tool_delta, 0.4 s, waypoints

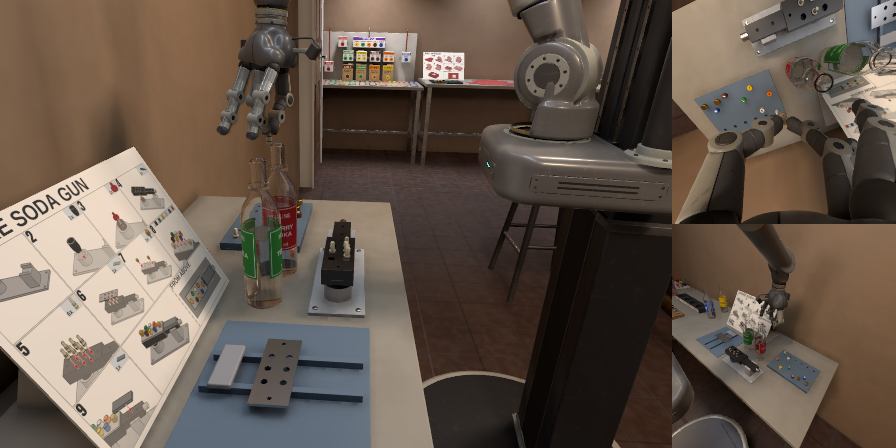R -128 162 894, -4 100 -7, -44 -8 -89, 2, tips 0 -13 175, 30 97 176, 0 12 177, -30 102 174. Base. Camera 451, 1 39 92, 100 -2 0

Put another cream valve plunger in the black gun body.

R568523471500503470498t500515493i500500500m500475488r500506496 B500500500
